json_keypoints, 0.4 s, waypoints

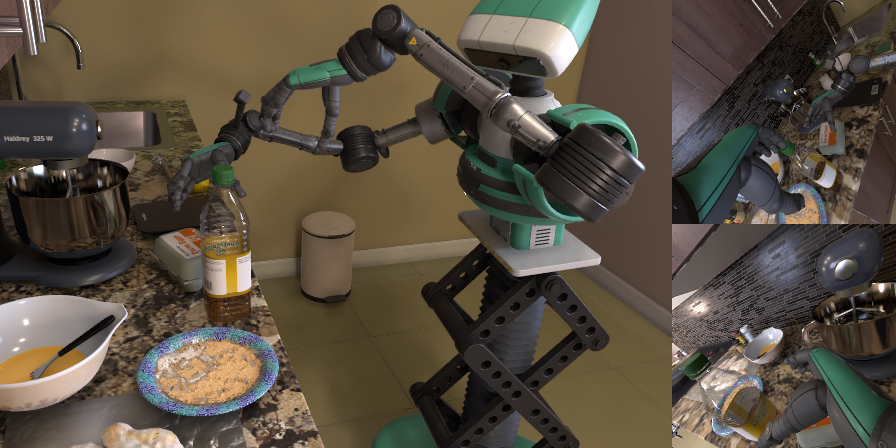R 637 -12 181, -9 88 -47, 99 10 0, 96, tips 15 -12 123, 21 106 124, 4 107 125, -13 106 121, -28 104 102. L 496 135 341, 23 -4 -97, -85 48 -22, 70, tips 15 -4 125, 21 -89 126, 4 -89 125, -13 -90 122, -28 -91 108. Camera 650 1053 611, -22 -88 -42, -98 22 5
{"right": {"points": [648.4, -116.9, 237.5, 579.5, -17.7, 181.0, 694.9, -5.6, 180.8], "thumb": [15.4, -12.3, 123.0], "index": [21.1, 106.2, 123.9], "middle": [4.3, 106.7, 125.1], "ring": [-12.7, 106.4, 121.3], "little": [-28.3, 104.4, 102.2]}, "left": {"points": [467.9, 139.2, 457.2, 457.7, 156.1, 330.6, 534.2, 113.1, 350.7], "thumb": [15.4, -4.1, 124.8], "index": [20.7, -89.4, 125.6], "middle": [3.6, -89.0, 125.1], "ring": [-12.5, -89.7, 121.8], "little": [-27.6, -91.5, 108.4]}}

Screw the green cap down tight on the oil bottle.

{"done": true}
